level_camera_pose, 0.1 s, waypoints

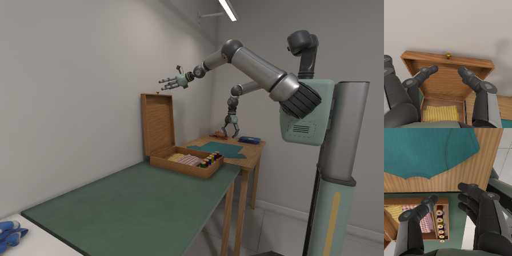R 288 252 1321, 0 100 0, 92 0 -39, 40, tips 0 -29 145, 23 28 147, 0 28 146, -23 28 147. L -158 -56 1253, -84 42 35, 39 0 92, 39, tips 0 29 145, 23 -102 129, 0 -28 147, -23 -103 129. Base. Camera 437, 1 16 99, 100 -5 0
R572563580500600500592500461040t500500500i500500500m500500500r500500500 L461486563416542535539500592039t500500500i500500500m500500500r500500500 B500500500

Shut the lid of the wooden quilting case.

Rt500500501m500501501r500499500 L460487564416542535538500592038t500499500i500499500m500501500
